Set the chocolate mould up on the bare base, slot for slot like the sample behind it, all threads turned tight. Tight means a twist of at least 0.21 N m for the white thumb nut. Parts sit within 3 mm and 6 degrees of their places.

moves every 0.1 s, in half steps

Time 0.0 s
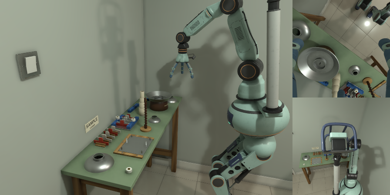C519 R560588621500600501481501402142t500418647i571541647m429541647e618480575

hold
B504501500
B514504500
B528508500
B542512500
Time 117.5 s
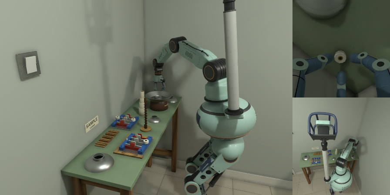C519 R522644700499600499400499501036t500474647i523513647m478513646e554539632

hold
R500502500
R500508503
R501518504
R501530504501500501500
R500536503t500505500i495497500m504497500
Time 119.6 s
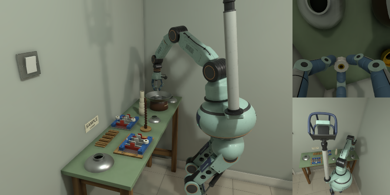C519 R519632682499600500408499462022t500481646i517509647m483510646e552519620

R481444388499438499500t500510496i487492493m512493494
R482454387499438499500i486492493
R483466381497438500500m512492493
R483478379497438500500
R483484376497438500500
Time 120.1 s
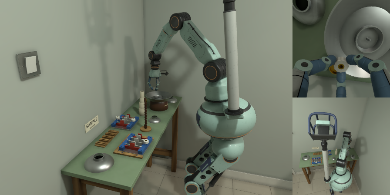C519 R514621650500600500444499417022t500481646i516509646m483509646e552500599

R484488377499440499500
R484490374500440500500
R483490376499442501500i488493494m511494495
R479492377497442500500i487492493m512493494
R476494380497442500500
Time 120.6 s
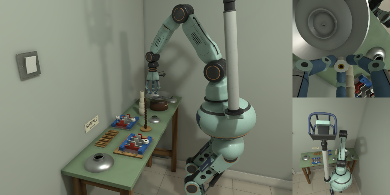C519 R509619616500600500497500400022t500481646i516509646m484509646e553490581

R468498381497444500500
R464502382497446500500t500511495
R457506383499444501500
R452508387499444501500
R447512389499444499500
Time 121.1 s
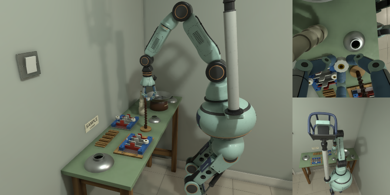C519 R498619585500600500548500412022t500481646i517509646m484509646e549489568

R444516389499442499500
R441518389499442501500
R444518389499442501500
R448520388497442500500
R451524388497442500500
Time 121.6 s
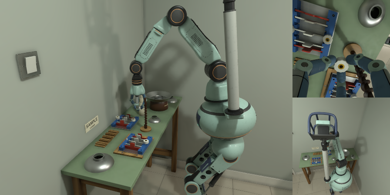C519 R483624554502600501587499451022t500481646i517509646m484509646e539495556

R458530387499446501500
R467534385499446501500
R474534387499448501500
R478534388497452500500
R482532398497456500500
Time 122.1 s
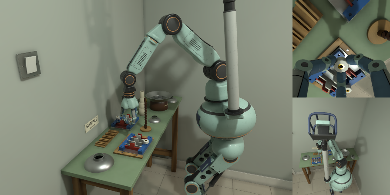C519 R475633523502600501600498499022t500481646i517509646m484509646e529506540

R485530411499460501500
R488522433499470501500
R490516450499478501500t500509496i488494494m509493495
R493510468499486501500t500508497i490495495m508494496
R497506484499494501500t500507497m507494496
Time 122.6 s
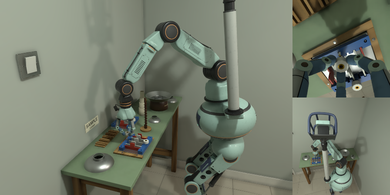C519 R472638505501600501597499525022t500481646i516510646m483509646e526513531

R500502494497498500500m508495496
Ri491494496
hold
hold
R499502501501500501500
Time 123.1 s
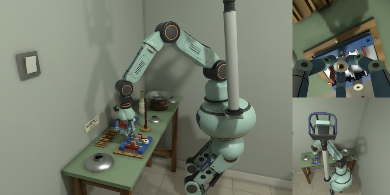C519 R472638505501600500597499526022t500481646i516509647m483509646e526514531

R497504505
R495508507501500501500
R495508507501500504500
R497508505
R498508504
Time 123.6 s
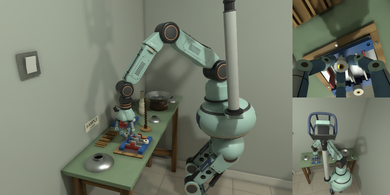C519 R471640506499600501597501526022t500481646i516509647m483509646e525514531

R499510501
R499508501
R500508500
R500508500
R500508500
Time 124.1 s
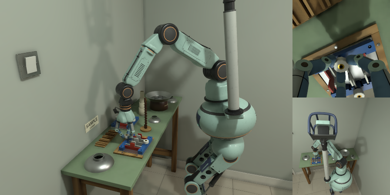C519 R470643506498600501597501526022t500481646i516509647m483509646e524516531

R500510500
R501510501
R500508500
R500506500
hold
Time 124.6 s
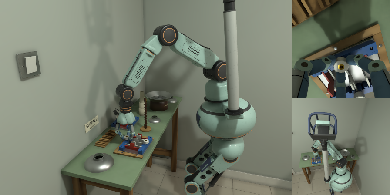C519 R470645506498600501597501526022t500481646i516509647m483509646e523517530

Rt500509496i490492494m511494495
Rt500510495i488492493m512494494
Rt500511495i488491493m513493494
R500502500500506500500
R500502500500544500500
R500502500500588500500
R500500500499608501500
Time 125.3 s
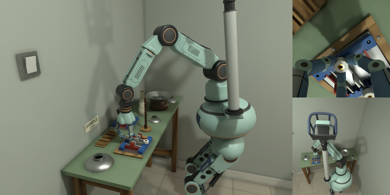C519 R470645506499600501600501494022t500481646i517508646m484510646e523517530

R500500500499616501500
R499500501499616499500i486493493m511492494
R499500501499616499500
R500500500500616500500
R500500500500616500500
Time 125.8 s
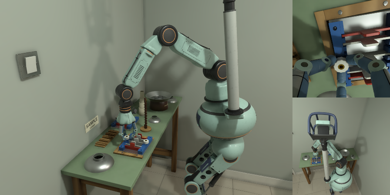C519 R470645506500600500542500409022t500481646i517509646m484510646e523517531

R500500500501616499500
R500500500501614499500
R500500500500614500500
R499500501500618500500
R500498500501616499500
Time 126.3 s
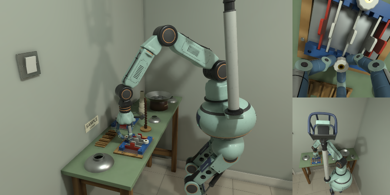C519 R470645506500600500439500421022t500481646i517509646m484510646e523518531

R500498500503614500500
R500500500501616501500
R500498500500616500500
R500498500500616500500
R500498500500614500500i486494493m511491494
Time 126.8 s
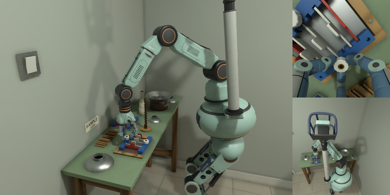C519 R470645506500600500401501516022t500481646i517509646m484510646e523518531

R500498500500616500500
R500498500501616499500
R500498500501614499500
R500498500503616500500
R501498501501618501500
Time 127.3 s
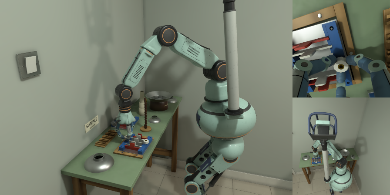C519 R470645506500600500468500595022t500481646i516509646m483509646e523518531

R500498500500616500500
R500496500500614500500
R500496500503614500500t500509496i490494495m509493495
R500496500503594500500t500503498i496498498m504497498
R500498500500572500500t500499500i501500500m499500500
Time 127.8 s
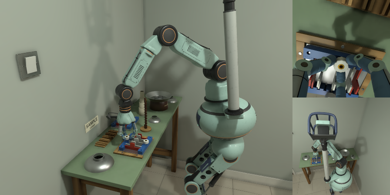C519 R470645506500600500564500577022t500481646i516509646m483509646e523517531

R500498500500540500500t500497500i502502500m498501500
R500498500500514500500t500497500i502502500m497501500
hold
Rt500499500
R500500500500494500500i502501500
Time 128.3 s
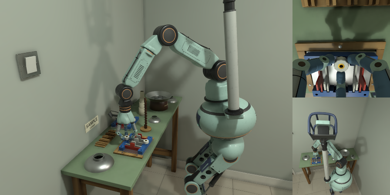C519 R470644506500600500577500564029t500477646i519511646m480511646e523517531

R500496500500456500500t500499500m500501500
R500494500500412500500
R501496501500390500500m500501500
R501500501497386500500
R500500500497384500500
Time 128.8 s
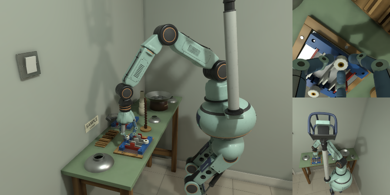C519 R470643506500600499512501599031t500476646i520512646m480512646e524517531

R500500500500384500500
R500500500500384500500
R500500500500384500500
R500500500499386499500
R500500500499386499500
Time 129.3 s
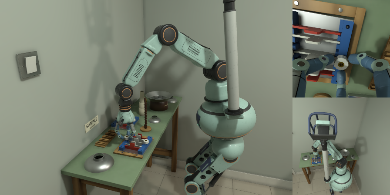C519 R470643506500600500418500557031t500476646i521512646m480512646e524517531

R500500500499384501500
R500500500499384501500
R500500500499386499500
R500502500499386499500
R499500499500386500500
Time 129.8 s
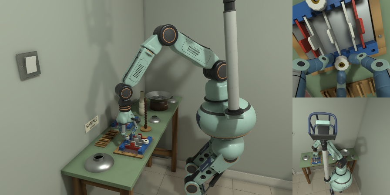C519 R470644506501600500411501455031t500476646i521512646m480512646e523517531

R500500500500384500500
R500500500499386501500
R500500500497386500500
R500500500500384500500
R500500500500386500500
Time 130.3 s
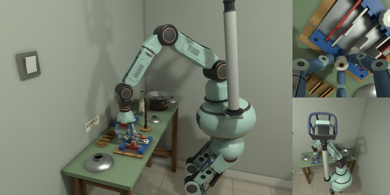C519 R470644506500600500498500400031t500476646i521512646m480512646e524517531

R500500500500384500500
R500500500500386500500
R500500500500384500500
R500500500497386500500
R500500500497386500500
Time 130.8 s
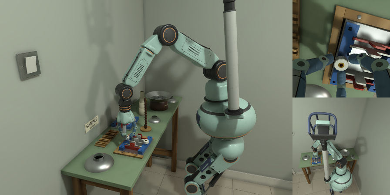C519 R470644506500600500587500451031t500476646i521512646m480512646e524517531

R500502500500388500500t500504500i496497500m504498500
R500504500500406500500
R500504500500430500500m504498500
R500502500500460500500t500504500i496498500m504497500
Rt500501499i497498498m504498498
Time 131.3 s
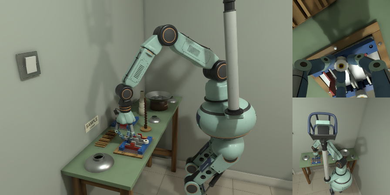C519 R470644506500600500597500524025t500480646i517510647m482510647e523517531

Rt500505498i492495496m509496496
Rt500509496i487492493m514494493
R500500500500506500500t500510496i487492493m514494493
R500500500500544500500t500508497i490493495m511495495
R500500500500588500500t500506498i492494496m509496496
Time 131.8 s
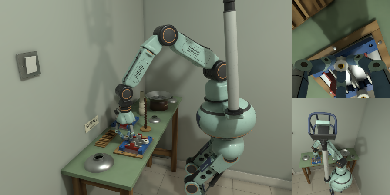C519 R470644506500600500599500511022t500481646i517509646m484510646e523517531

R500500500500610500500t500506497i490495495
R500500500501616501500t500508497i489495495m510494495
R499500501501616501500t500509496i487494494m511493494
R500500500500614500500i487494493m512492493
R500500500500614500500
